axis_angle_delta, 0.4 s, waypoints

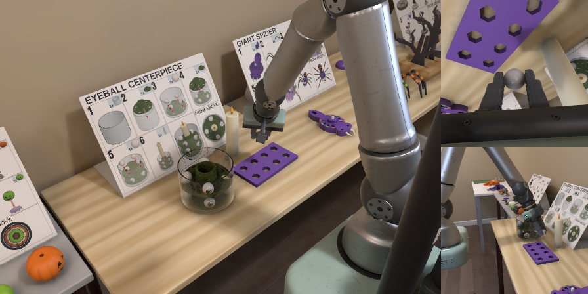R 487 -87 107, 39 -25 -89, 70 71 11, 27. Base. Camera -197 608 788, 63 -50 -60, -64 -76 -4

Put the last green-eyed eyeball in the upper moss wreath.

position: -0.6 7.3 4.0; rotation: 0.32 0.15 -0.94 32.2; gripper: 0.0
base: 0.0 0.0 0.0
